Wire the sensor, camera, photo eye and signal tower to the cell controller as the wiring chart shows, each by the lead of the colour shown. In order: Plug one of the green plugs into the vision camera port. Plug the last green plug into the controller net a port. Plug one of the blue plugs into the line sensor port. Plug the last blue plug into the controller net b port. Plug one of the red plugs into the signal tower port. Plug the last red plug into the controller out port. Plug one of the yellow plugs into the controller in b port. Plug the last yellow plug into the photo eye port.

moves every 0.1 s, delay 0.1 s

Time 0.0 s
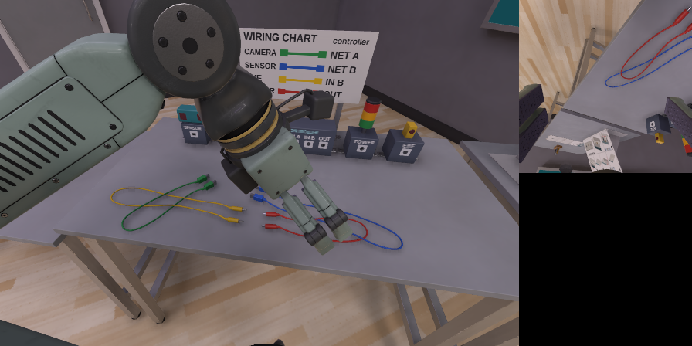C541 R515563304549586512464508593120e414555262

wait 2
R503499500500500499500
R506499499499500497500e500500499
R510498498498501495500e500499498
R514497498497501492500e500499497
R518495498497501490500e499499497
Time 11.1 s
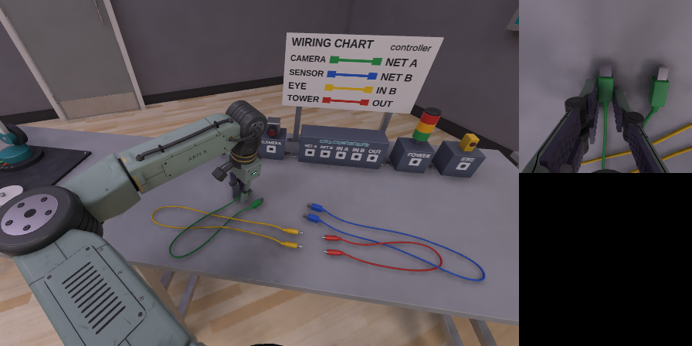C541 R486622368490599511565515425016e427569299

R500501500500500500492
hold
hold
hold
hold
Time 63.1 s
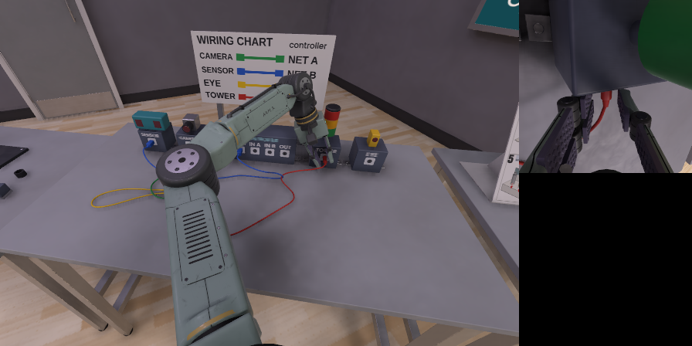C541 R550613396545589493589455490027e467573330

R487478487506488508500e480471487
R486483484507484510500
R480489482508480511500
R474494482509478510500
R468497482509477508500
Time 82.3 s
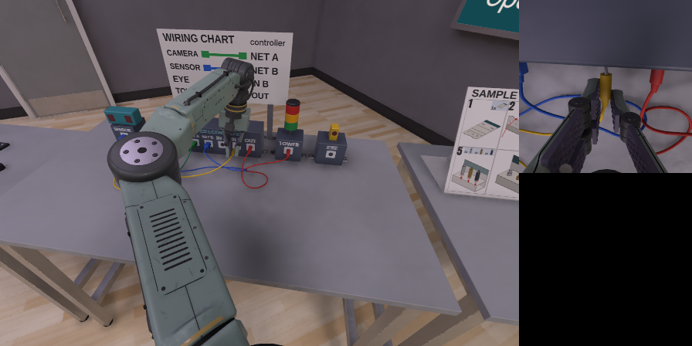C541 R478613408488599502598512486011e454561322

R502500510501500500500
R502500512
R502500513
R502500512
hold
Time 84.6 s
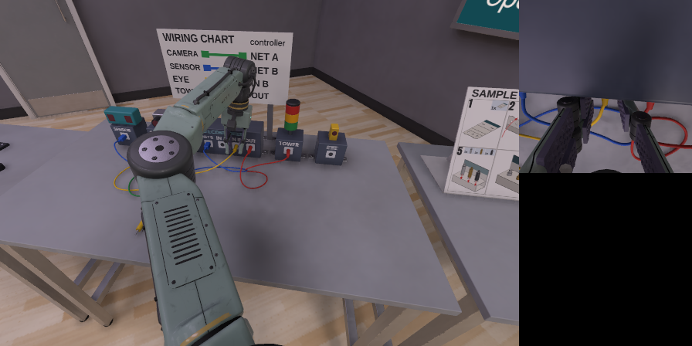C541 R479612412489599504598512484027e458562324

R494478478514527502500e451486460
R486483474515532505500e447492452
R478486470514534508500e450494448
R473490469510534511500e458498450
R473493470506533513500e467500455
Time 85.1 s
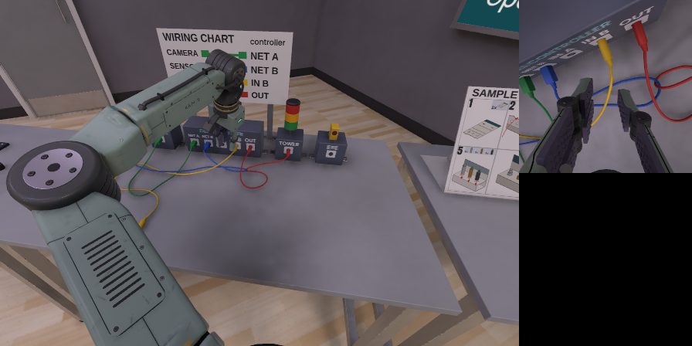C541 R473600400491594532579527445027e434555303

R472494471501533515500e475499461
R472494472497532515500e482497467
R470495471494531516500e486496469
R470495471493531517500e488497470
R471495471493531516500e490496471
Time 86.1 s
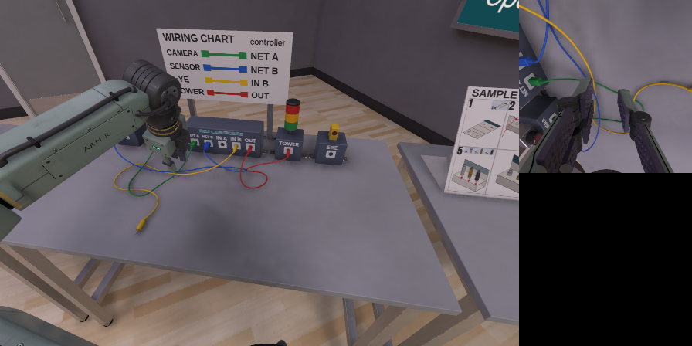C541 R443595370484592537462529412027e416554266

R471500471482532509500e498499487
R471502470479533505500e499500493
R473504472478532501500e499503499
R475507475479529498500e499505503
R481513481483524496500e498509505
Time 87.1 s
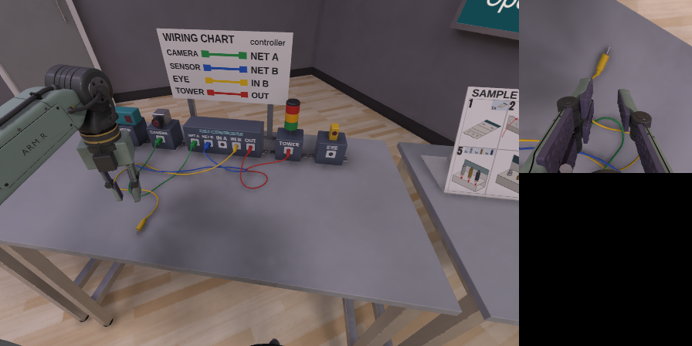C541 R421600348495600499404495471027e413557261

R500502500500500500491
R502510499500502500500
R503519498500505500500
R503523498500510501500
R503524498500515501500e497511496
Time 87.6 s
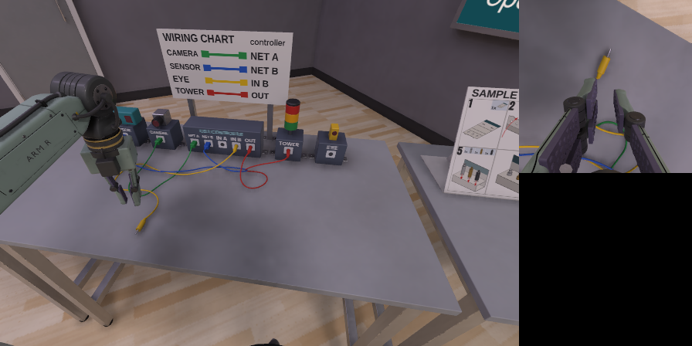C541 R422604348495600499403495474018e413560260

R502523498499517501500
R502522498499516501500
R502521498500513501500
R501518499500510500500
R500515500
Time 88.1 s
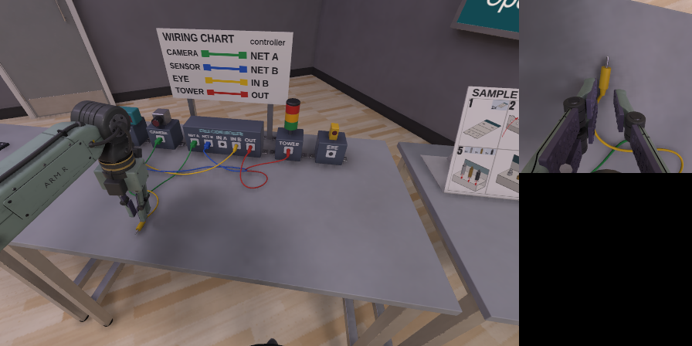C541 R423616347493600500400493501018e411566258

R499514500500502500500
R499510500e499503497
R500507500e500499499
R500503500e500499499
hold
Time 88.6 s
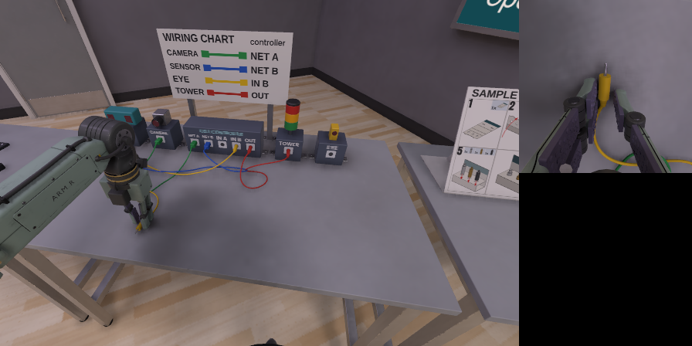C541 R423622347493600500400493507018e410569258

hold
R500501500500500500482
hold
hold
hold
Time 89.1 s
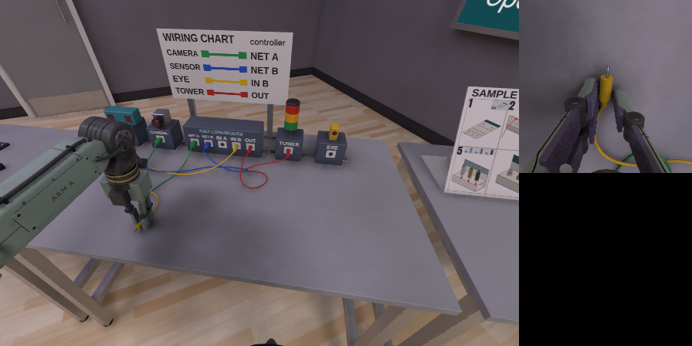C541 R423622347493600501400493507014e410569258

hold
hold
hold
hold
R500501500500502500515
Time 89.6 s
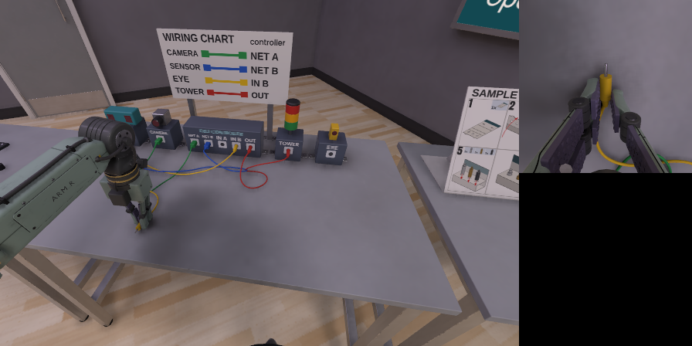C541 R423622347493600501400493507011e410569258

R500501500500503500510
hold
R500500500500501500500
hold
hold
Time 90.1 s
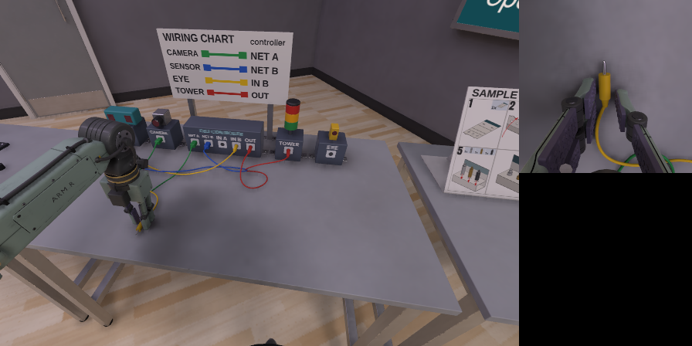C541 R423623347493600501401493510021e410569258

hold
hold
R500500500500500500479
hold
hold
hold
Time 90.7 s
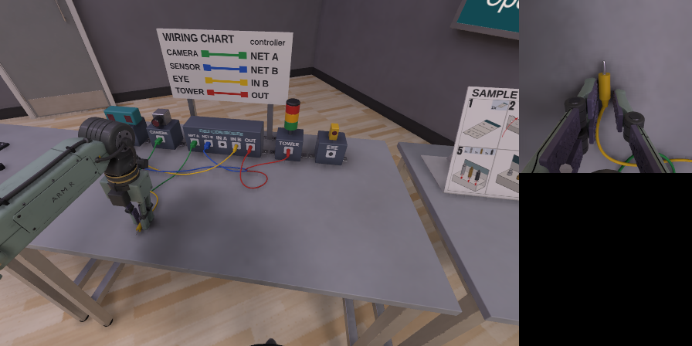C541 R423623347493600501401493510013e410569257

hold
hold
hold
hold
hold
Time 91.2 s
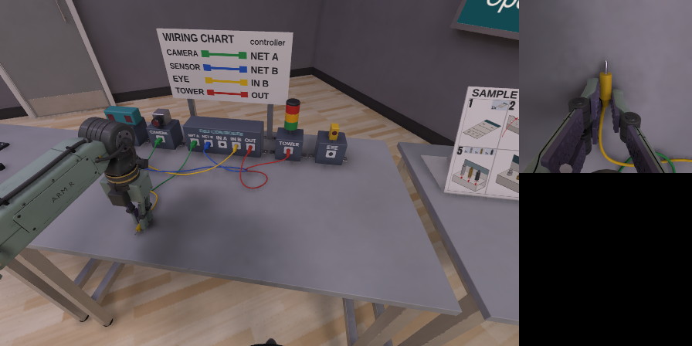C541 R423623347493600501401493510011e410569257

hold
R500486502502496501500
R502472505506491502500
R512465511513482503500e502484494
R523467517518473503500e502484493
R538476518520470501500e502489499
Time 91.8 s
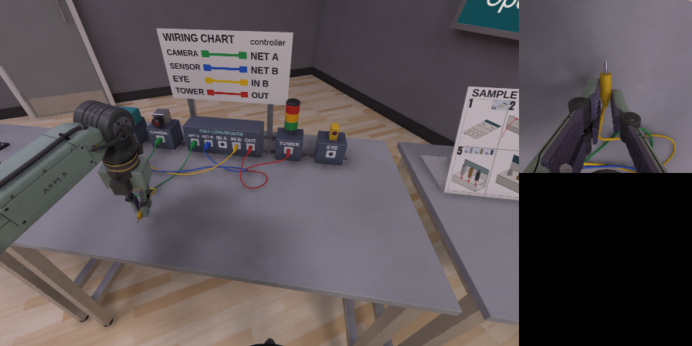C541 R426611350489599512401490489011e411565256

R548486517520469497500e502494505
R555492515519468492500e502497511
R555495514515470488500e503498518
R557496514511469485500e505497527
R555497513508470484500e507498532
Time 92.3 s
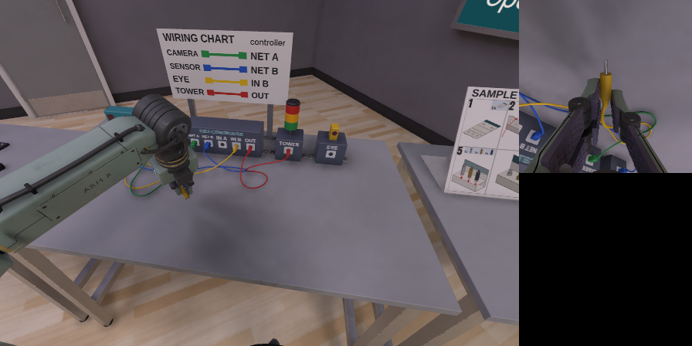C541 R453605358485593535423511437011e412561260

R555497512506470483500e509498535
R555498512505470482500e512496536
R557499512504470481500
R557499512503470481500
R556499512502470482500e519497539
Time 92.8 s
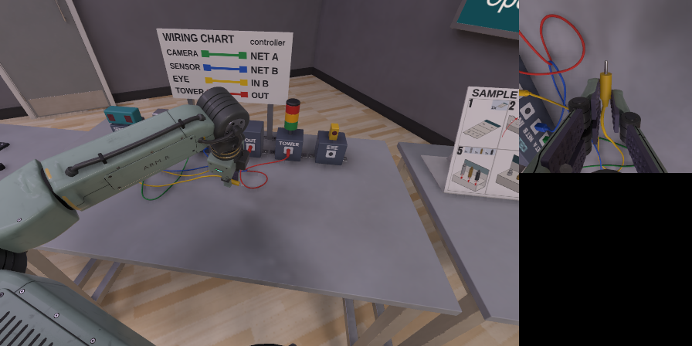C541 R482604364494592538475535410011e418559279

R555499512502470482500e522496538
R556500513501470482500e524498538
R557500514501469481500e527499538
R555501515500470482500e529499536
R554501515498470482500e532500536
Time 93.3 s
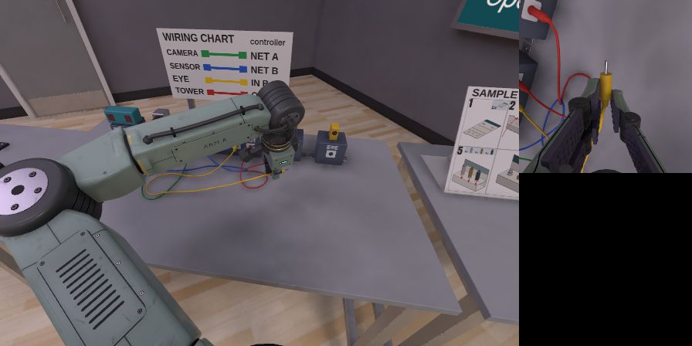C541 R512604371503592538538534414011e431558300

R554502516495470483500e537502537
R554504518491469484500e542503537
R552507520486469487500e549504537
R549508521483469490500e555506536
R545510523480470493500e560508533
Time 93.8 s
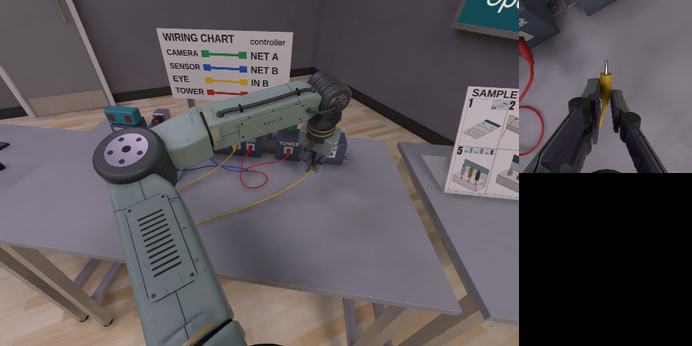C541 R540606380509596525584506447011e453558320

R538512525480473496500
R526514524484479499500
R516514522488485500500
R506508514494492500500
R501503505
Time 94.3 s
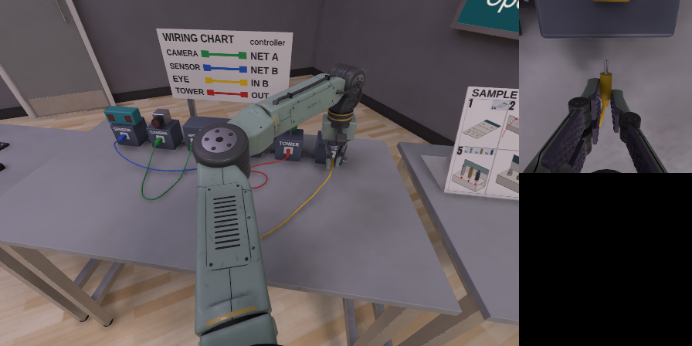C541 R556613392508600498598492484011e483564333

hold
hold
hold
hold
R501500505500499500500
R502501510
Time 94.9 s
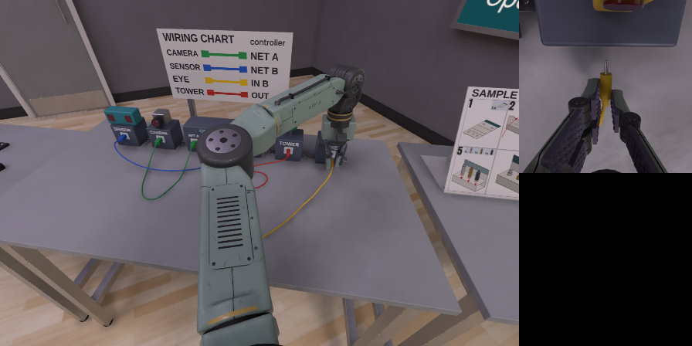C541 R556613392508600499598492485011e484565333

R502501511500499500500
R501501510
R501500511
R502500513
R502500513
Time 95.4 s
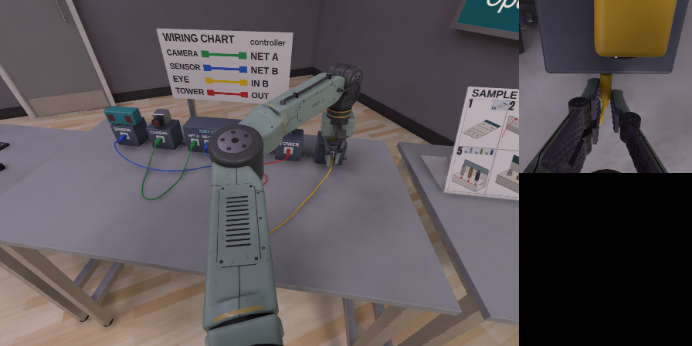C541 R557613397508600498599492486011e490566334

R501500512
R501500510
R501501507
R500501503
R499501499e490496499
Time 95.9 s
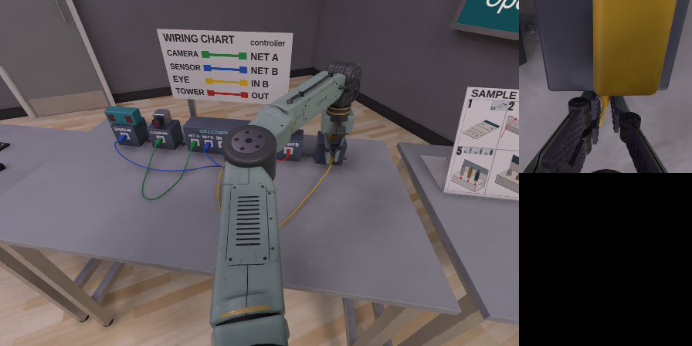C541 R557613400508600496599492486011e495566335

R499500498
hold
hold
R499500499500500500516
hold
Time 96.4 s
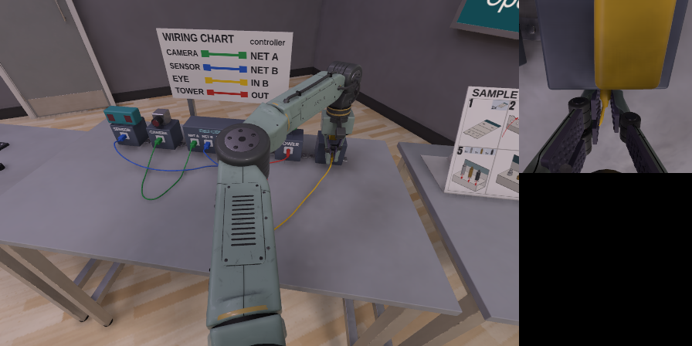C541 R557613400508600499599491486011e492565334

hold
hold
hold
hold
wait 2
R499492494502500500500
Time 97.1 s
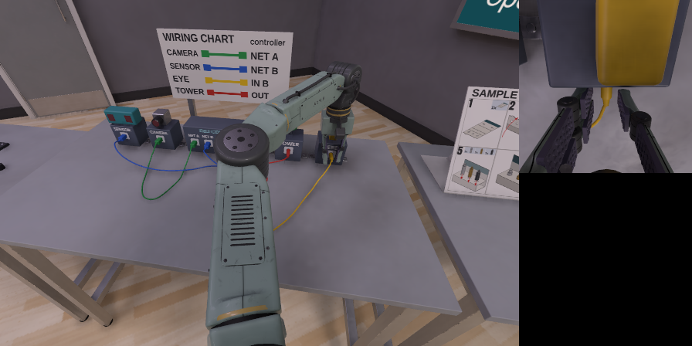C541 R557613400508600499599491486027e491565334

R498484487504500500500
R496478480509499498500
R496479476513499497540
R495477470514500497540e456480483
R495475465513500497540
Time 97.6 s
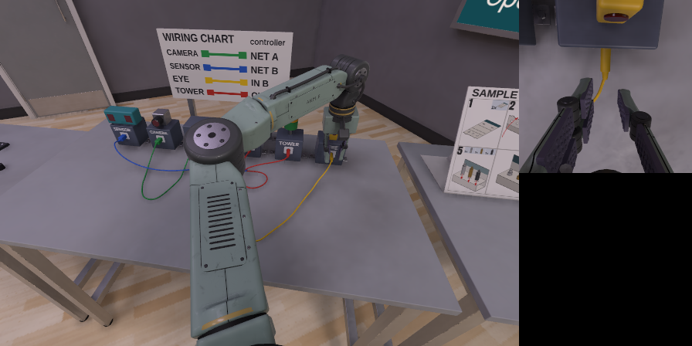C541 R556605392510599512599491486028e478560331

R494475462510500498536
R494475461507500498500
R495475460505500498500
R495476461505500498500e481497489
R495480467504500499500e485500492
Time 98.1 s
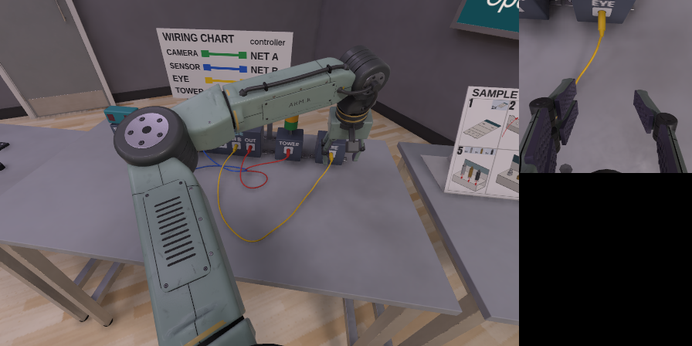C541 R553592372515594530598490484068e461551322

R496485475503499499500
R498491486
R500497495500500500500
R500500500
hold
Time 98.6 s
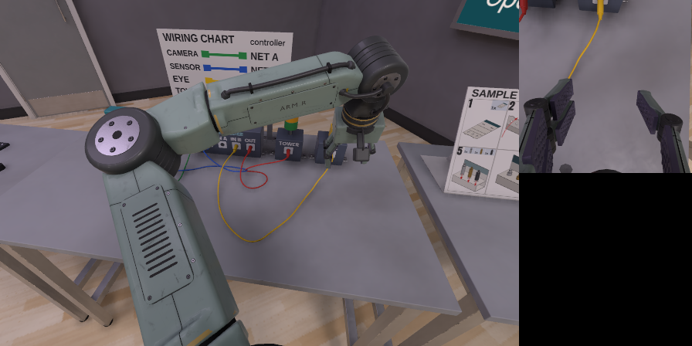C541 R551585361516592536598489484070e455550318

hold
hold
hold
hold
hold
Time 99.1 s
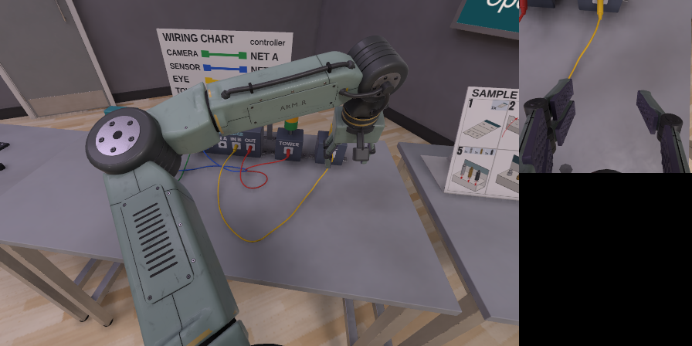C541 R551585361516592535598489484070e456550318

hold
hold
hold
hold
hold
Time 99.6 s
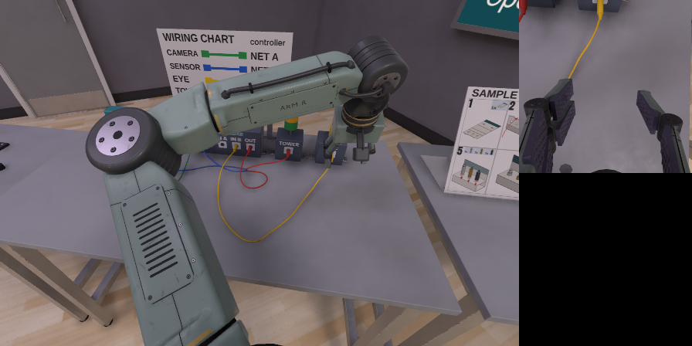C541 R551585361516592535598489484070e456550318

done
